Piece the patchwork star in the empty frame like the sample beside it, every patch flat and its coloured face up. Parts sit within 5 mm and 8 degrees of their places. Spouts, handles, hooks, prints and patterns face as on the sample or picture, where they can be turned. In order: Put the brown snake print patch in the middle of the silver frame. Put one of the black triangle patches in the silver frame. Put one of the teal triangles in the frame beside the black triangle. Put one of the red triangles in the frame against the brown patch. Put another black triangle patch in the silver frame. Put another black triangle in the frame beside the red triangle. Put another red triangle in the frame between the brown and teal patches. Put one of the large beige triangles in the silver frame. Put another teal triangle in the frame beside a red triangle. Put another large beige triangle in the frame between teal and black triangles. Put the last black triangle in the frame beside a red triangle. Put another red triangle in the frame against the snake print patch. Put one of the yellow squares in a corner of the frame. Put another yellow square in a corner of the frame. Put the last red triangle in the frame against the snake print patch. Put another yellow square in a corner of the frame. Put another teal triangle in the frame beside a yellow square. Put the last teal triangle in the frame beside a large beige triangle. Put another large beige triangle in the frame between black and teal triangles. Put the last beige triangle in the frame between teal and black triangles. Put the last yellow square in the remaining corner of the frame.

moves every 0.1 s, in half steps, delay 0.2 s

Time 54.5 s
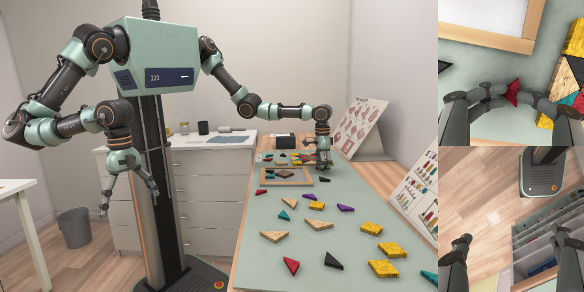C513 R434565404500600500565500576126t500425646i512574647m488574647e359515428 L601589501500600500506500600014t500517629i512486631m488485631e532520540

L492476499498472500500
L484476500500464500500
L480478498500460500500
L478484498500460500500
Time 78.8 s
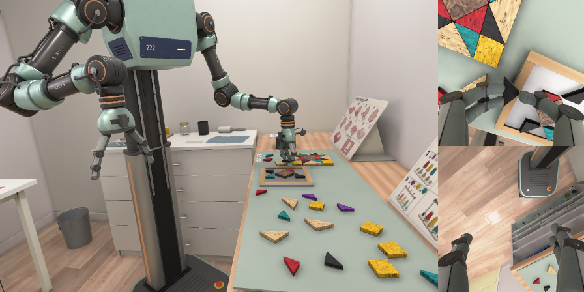C513 R434540404500600500565500576126t500425646i512574647m488574647e359490428 L569581512500600500516500401020t500520629i512483631m488483631e507506559

L495502463500462500500
L495504467500466500500
L495504471500472500500
L498502482500480498500
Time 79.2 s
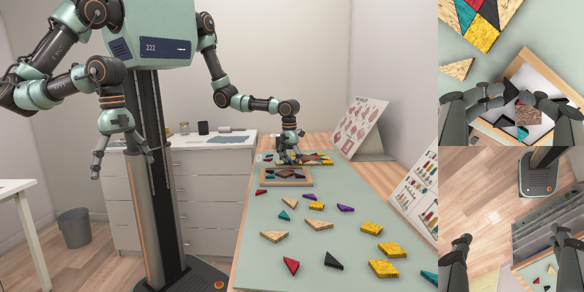C513 R434540404500600500565500576126t500425646i512574647m488574647e359490427 L568582503500600500545501411020t500520629i512483631m488483631e506508551

L497500490498490498500
L498500498500496500500
hold
L500500502
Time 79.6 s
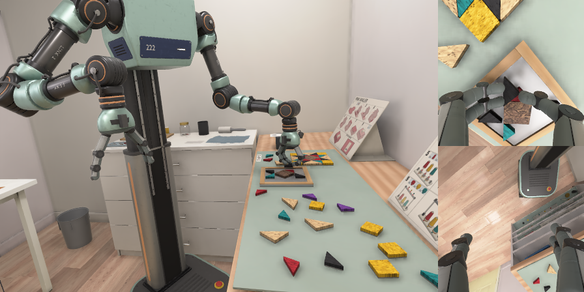C513 R434540404500600500565500576126t500425646i512574647m488574647e359490427 L567582499500600500556500417020t500520629i512483631m488483631e505508547

hold
hold
hold
hold
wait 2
